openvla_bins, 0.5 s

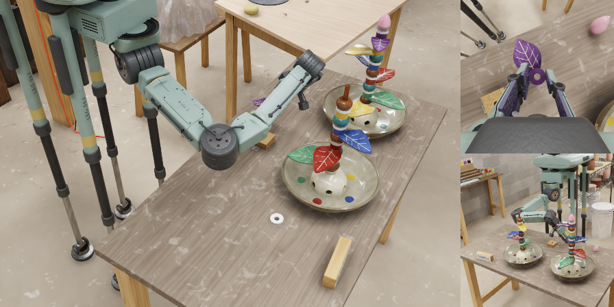R 153 -163 1562, -28 34 90, 85 -36 40, 31. Base. Camera 998, 0 -74 -67

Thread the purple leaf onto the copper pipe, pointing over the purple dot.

149 119 37 131 163 161 46 128 128 128
